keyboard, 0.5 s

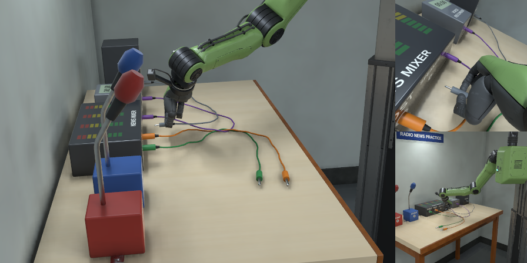R -99 523 1310, -18 98 -10, -10 8 99, 0, tips 18 36 106, 19 56 108, 6 45 63, -10 42 56. Base. Camera 1361, -1 38 93, 100 3 0

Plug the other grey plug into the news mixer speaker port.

> a23 f2 w1 k1 e1
